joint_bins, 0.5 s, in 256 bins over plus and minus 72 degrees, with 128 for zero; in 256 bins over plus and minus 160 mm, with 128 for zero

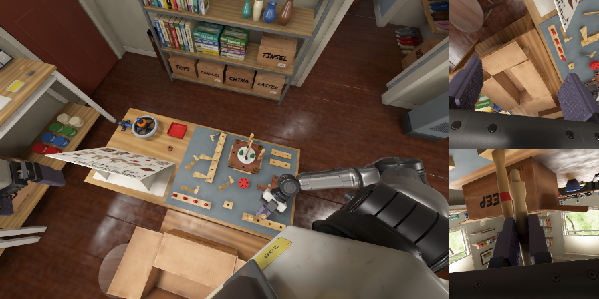R joints -24 59 -41 130 84 -42 95, 104 -153 138, -20 83 -53, -97 -24 -1, 15. L joints 104 57 -91 111 101 -98 55, 475 287 502, 0 0 -100, 0 -100 0, 94. Torso joints 669. Base. Head -35 68. Camera 207 -33 833, 31 -22 -93, -57 -82 0

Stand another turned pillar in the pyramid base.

169 121 129 120 146 85 134 1 128 128 128 128 128 128 128 255 128 128 128 128 128 128
